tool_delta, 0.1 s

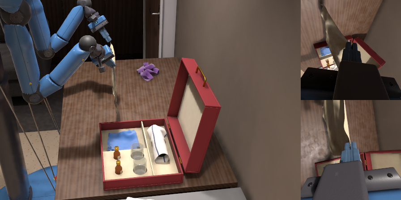R -172 820 1629, 38 71 59, 83 -55 13, 2. L -214 814 1909, 56 80 -23, 83 -54 13, 1. Base. Camera 1172, 1 53 85, 100 -1 0

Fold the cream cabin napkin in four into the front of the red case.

R498505506501500501502 L503505505500500500499
